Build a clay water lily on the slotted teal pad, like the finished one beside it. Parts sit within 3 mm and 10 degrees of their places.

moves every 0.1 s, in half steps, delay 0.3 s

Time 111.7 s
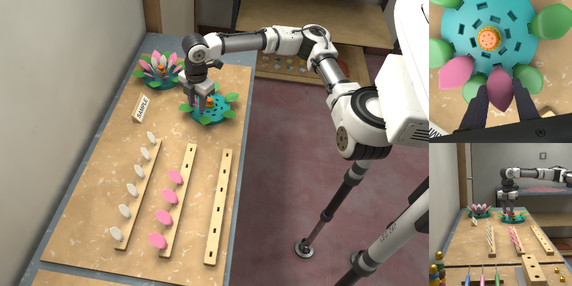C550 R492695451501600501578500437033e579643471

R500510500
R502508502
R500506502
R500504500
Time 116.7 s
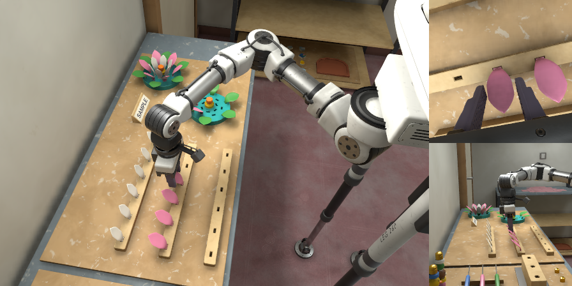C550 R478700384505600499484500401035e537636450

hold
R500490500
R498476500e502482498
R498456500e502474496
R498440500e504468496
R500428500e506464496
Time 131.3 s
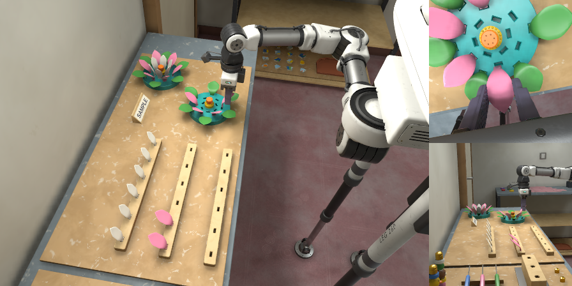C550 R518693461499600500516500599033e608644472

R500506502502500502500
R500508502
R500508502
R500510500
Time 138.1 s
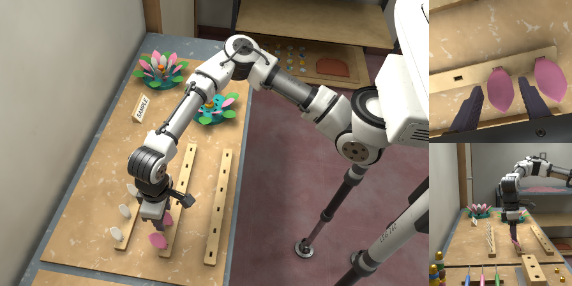C550 R474700352506600499484500401049e520627427

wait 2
R500488500
R498476500
R498456500
R500442500
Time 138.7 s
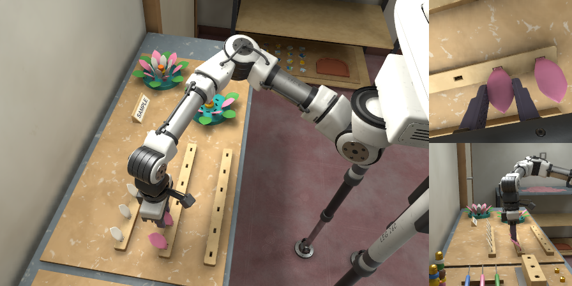C550 R474699352506600499484500401033e520627427

R500426500e512462496
R500424500e508472496
R500448500e504490500
hold
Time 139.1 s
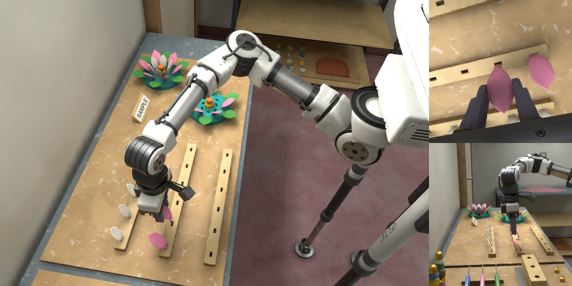C550 R473690352505600499484500401033e521623427

hold
hold
R506486518500508500500
R515474540500516500500e523502536
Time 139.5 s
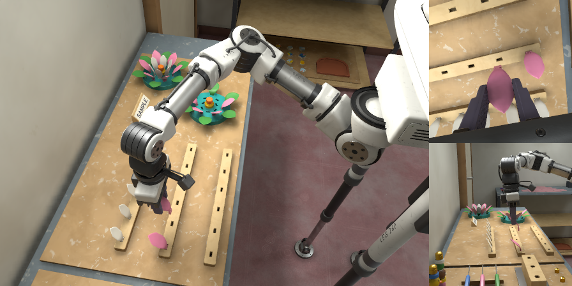C550 R473681352506600499484500401033e522620427

R525474574500528502500e543510565
R533484600502540502500
R538492617502550500500
R540496621502556500500e591486581
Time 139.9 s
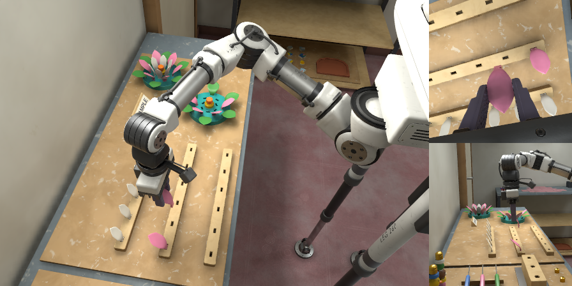C550 R475678358505600499476500403033e524620430

R542500623502560500500e599484575
R542500623504562502500e597502571
R542500623504566500500e595522567
R540502623504570500500e597514555
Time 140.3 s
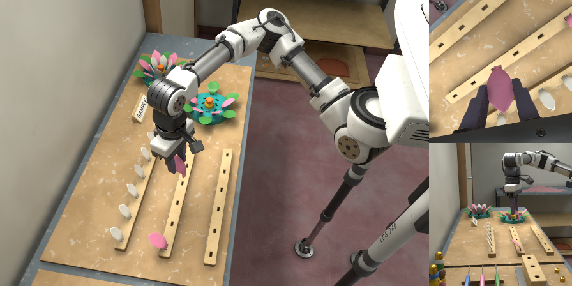C550 R483676382503600498443500418033e539620447

R540502623502570500500e603498543
R542498623504570500500e602488533
R542498623504570500500e598490525
R540500623504570500500e590490517
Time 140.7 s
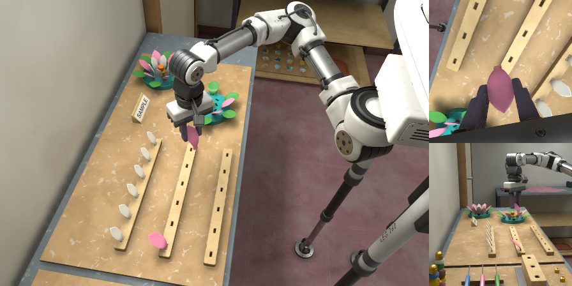C550 R491676407502600498412501453033e560621461

R540500623504568498500e584490511
R542500623504566498500e576490505
R542500623504562498500e570494503
R542500623504558498500e562496501
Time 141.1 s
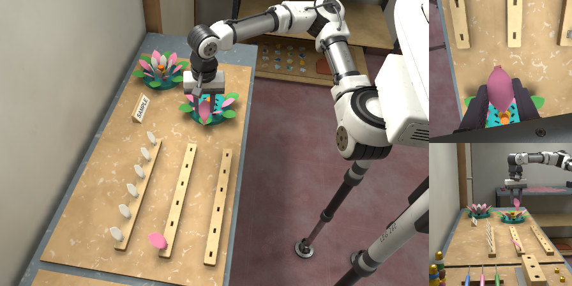C550 R499676433501600499400501501033e580619466

R540504621502554498500e552500499
R540510617502548498500e544504499
R533524600502536500500e532512502
R525536576502524500500
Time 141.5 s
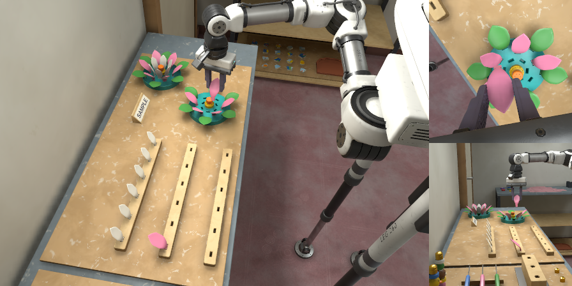C550 R508676458503600500410502544033e595618467

R511548538502512500500
R498550508
R494550492
R494546492
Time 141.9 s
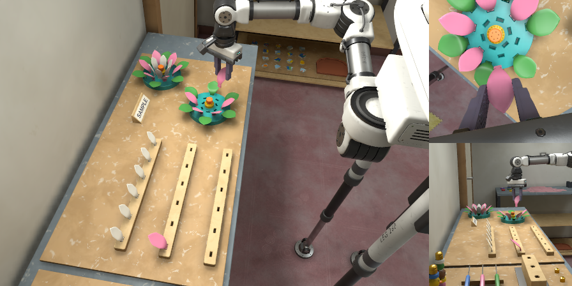C550 R514682477503600500423502564033e602621468

R498534496
R498522498
hold
hold
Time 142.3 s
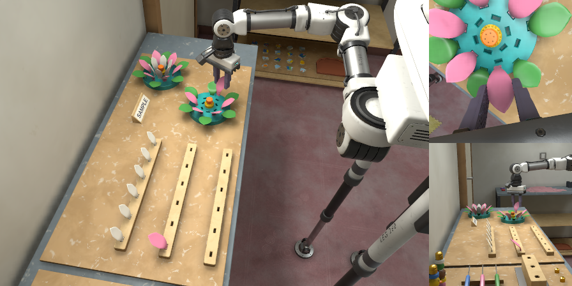C550 R513692476503600501423502564033e601626469

R500500500
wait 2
R500504500500498502500e504498500
R500506500500496504500e508500500
R500510500e506502500
R500512500
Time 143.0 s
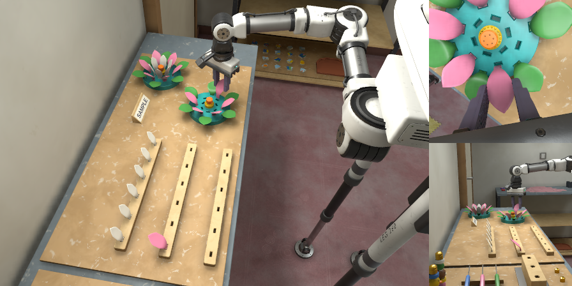C550 R513693476503600501423502564033e601627470

R498512500
R500512498
R500512498
R500510500
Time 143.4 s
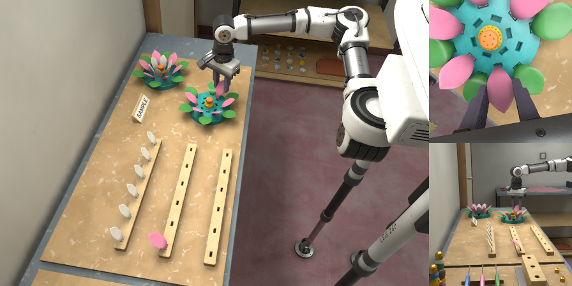C550 R513695476501600501422500562033e602628470

R500510500
R500508500
hold
hold
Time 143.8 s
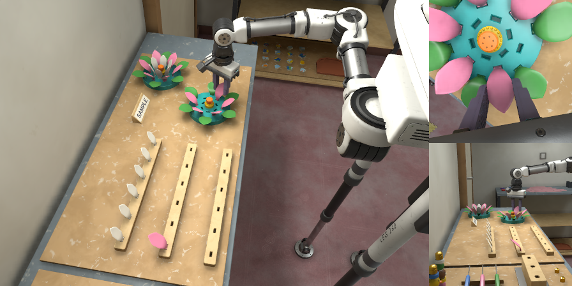C550 R513698476501600501422500563033e602629470

hold
R500500500500500500510
R500500500500500500507
hold
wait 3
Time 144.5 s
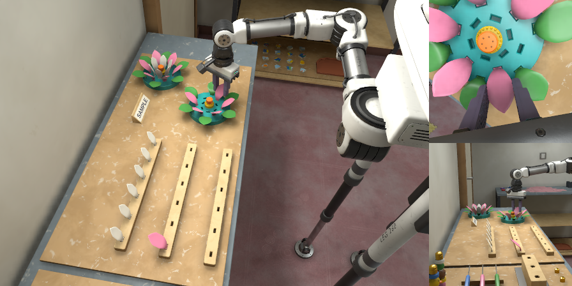C550 R513699476501600501422500563033e601630470

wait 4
R500488500
R500474500
R500460500
R498456494500498500500
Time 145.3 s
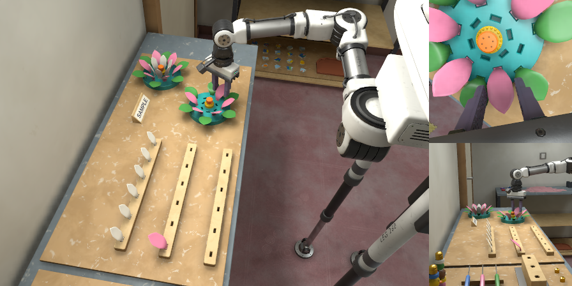C550 R513699476501600501422500563040e601630470

R490454470498490500500e494474494
R481458438498478500510e484472494
R471470406498466500500e472480496
R464484388498460502500e460492499
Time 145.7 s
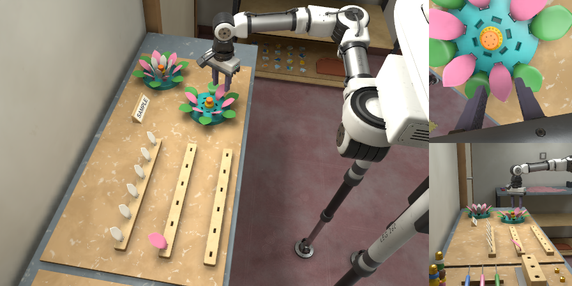C550 R513692476501600501422500562040e602627470

R462494381498454500500e450496499
R462498379498450500500e440500499
R462500377498446500500e432502497
R462500379498444502500e426504493
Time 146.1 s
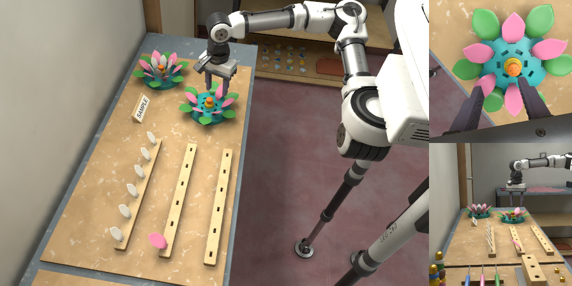C550 R507685459500600500410500545050e597623469

R462500379498442500500e418506489
R462500379496440500500e412508485
R462500379496438500500e406508477
R462500379496438500500e404508471
